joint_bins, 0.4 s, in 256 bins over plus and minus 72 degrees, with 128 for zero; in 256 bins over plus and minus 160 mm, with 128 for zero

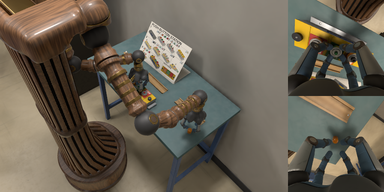R joints 102 63 -113 96 59 -72 118, 425 -645 89, 0 0 -100, -41 -91 0, 46, tips 0 -33 179, 33 0 179, 0 33 179, -32 0 179. L joints 77 -16 -118 95 -14 -102 12, 401 -176 78, -1 0 -100, -90 44 1, 36, tips 0 28 178, 28 0 179, -1 -27 179, -27 1 179. Torso joints 638. Base. Camera -389 -1063 1458, 43 45 -78, 73 -68 1

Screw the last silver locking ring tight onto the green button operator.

128 128 128 128 128 128 128 61 128 128 128 128 128 128 128 128 128 128 128 128 138 132 113 128 134 127 55 27 128 128 128 128 128 128 128 128 128 128 128 128 128 128 128 128
